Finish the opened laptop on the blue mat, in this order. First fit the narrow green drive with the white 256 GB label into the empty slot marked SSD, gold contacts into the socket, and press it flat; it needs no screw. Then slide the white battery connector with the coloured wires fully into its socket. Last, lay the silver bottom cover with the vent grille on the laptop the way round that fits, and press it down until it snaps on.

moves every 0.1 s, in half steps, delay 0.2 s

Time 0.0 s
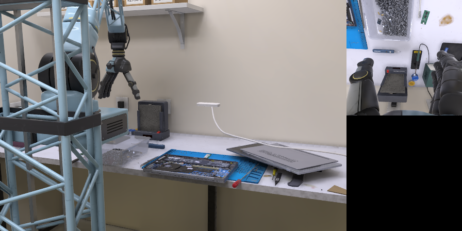C510 R436547679500600500408500539152t500408676i530590678m500590678r470590678e439413583

hold
Ri500503499r500503499
Ri500513494r500513494
Ri500520490r500520490
Ri500528483r500528483
Ri500522485r500522485
Ri500512491r500512491
Ri500506495r500506495
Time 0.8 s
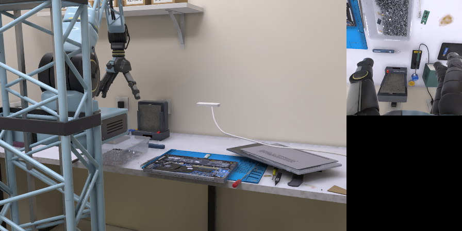C510 R436547679500600500408500539152t500407676i530615665m500590678r470615665e439413583

Ri500503497r500503497
hold
R509502494t500504500m500497500
R523506485502500500500t500507500m500493500
R543510474504498499500t500510500m500490500
R559514462506498499500t500510499m500490499
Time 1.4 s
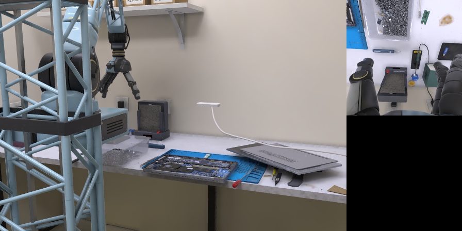C510 R437547679500600500408500539152t500408676i530621660m500589678r470621660e440413583

R568518458507498496500t500510499m500490499
R570518455507498496500t500508500m500490500
R570518455505498497500t500507500m500490500
R572516457505498497500t500506500m500489500
R570518457508498498500t500507500m500489500
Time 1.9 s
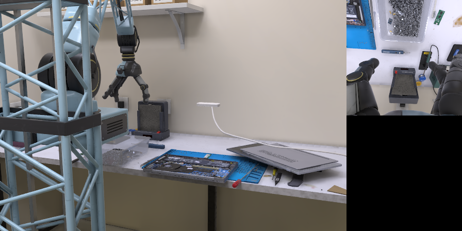C510 R452552670502600505407500538127t500423676i530621660m500573678r470621660e445409576

R568518456508500498500t500507500m500489500
R570518455505500497500t500508499m500489500
R570520455505498497500t500508499m500488500
R568526456507498496500t500509499m500488497
R566528456508498498500t500509500m500488492
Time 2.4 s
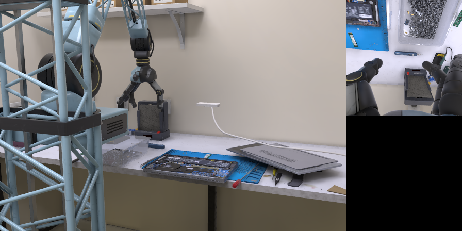C510 R470556658504599512407500536101t500432676i530621660m500557678r470621660e452406569

R564530459508498498500t500509500m500489487
R564536459507498496500t500509500m500490485
R562540457507498496500t500509500m500490490
R558542458508498498500t500510495m500490495
R559544460510498498500t500511490m500491499
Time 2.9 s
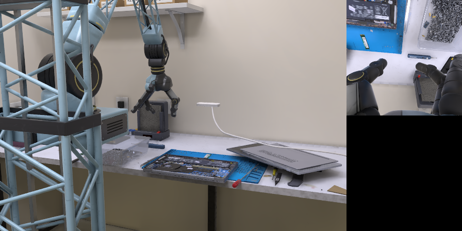C510 R488564647506598518406499534069t500445676i530621660m500537665r470621660e461406565

R557546460510498498500t500512485m500495499
R556548459508498498500t500511486m500497500
R556550459508498498500t500510491
R557550460510498498500t500508496
R555548461510498498500t500506500
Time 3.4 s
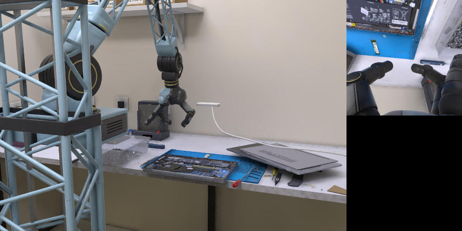C510 R503576636507596525405499532040t500463662i530621660m500526660r470621660e476411562

R547542465508500498500t500498503m500499500
R537532473506500499500t500503501i500505496r500505496
R523520485504500499500
Rt500504499i500503497r500503497
R502500498502500500500
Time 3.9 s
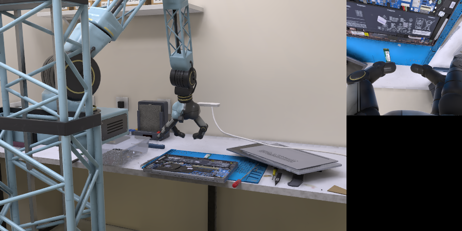C510 R516587627508594532405498531033t500469659i530621660m500525660r470621660e493418558

hold
hold
R500498500
R496490493
R492480483
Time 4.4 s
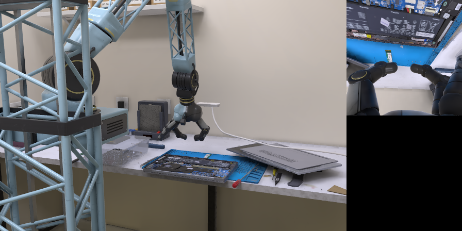C510 R518589626508594534405497531029t500472658i530625657m500525660r470625657e495419557

R488466472502500500500
R486458466
R485452462504498499500
R485454462
R485454460502500500500
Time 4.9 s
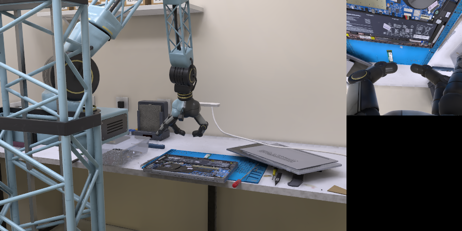C510 R515582621509593534405498531029t500472658i530625657m500525660r470625657e491413550

R485454462502500500500
R489456461504500499500
R496462466
R511486483
R523510501
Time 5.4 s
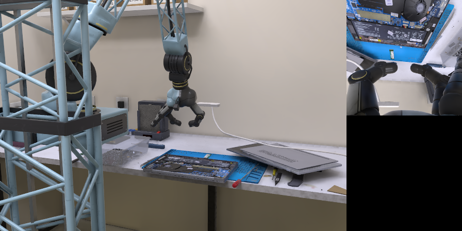C510 R512571612510592537405498530029t500472658i530625657m500525660r470625657e484404534

R525518509
R518512506
R509506502502500500500
hold
hold
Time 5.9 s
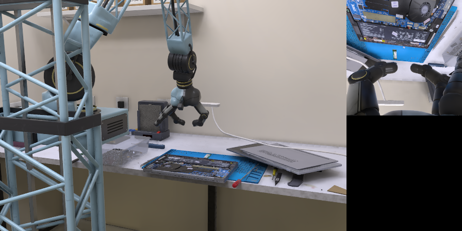C510 R516570609510592537405498530029t500472658i530625657m500525660r470625657e488406530

hold
R507514511
R515530521
R522550536
R527562545
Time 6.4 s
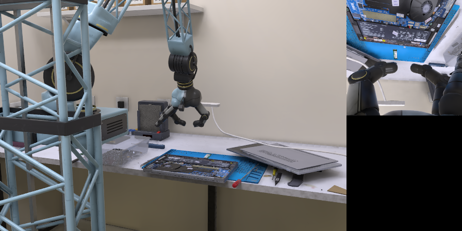C510 R517571610510592538405498530029t500472658i530625657m500525660r470625657e489407531

R532570550
R532570550
R531568548
R531568548500498498500
R531564546
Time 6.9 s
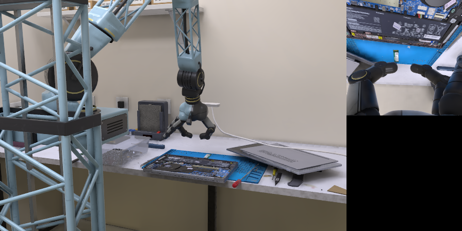C510 R524588621509592538405497530029t500472658i530625657m500525660r470625657e501420548

R532558540
R529544530
R527532520
R522520514
R516514509
